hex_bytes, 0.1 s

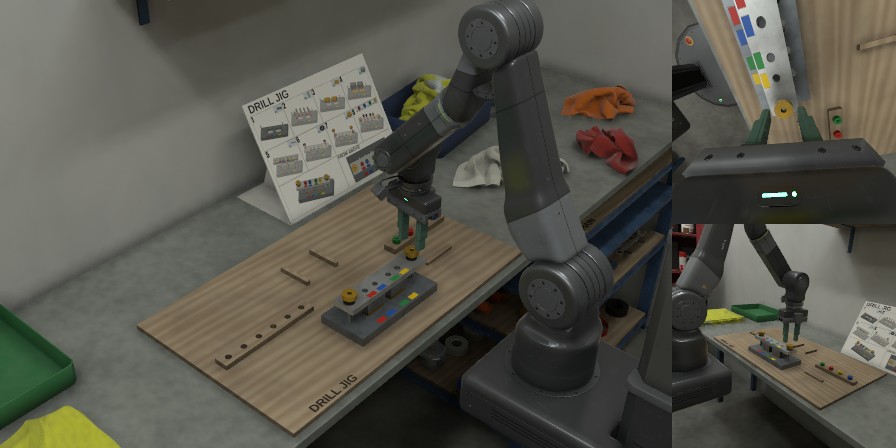R 155 1032 1511, 0 100 0, -63 0 78, 39. Base. Camera 1163, 0 55 84, 100 0 0

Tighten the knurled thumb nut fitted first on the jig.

802801805800800800A61800800800
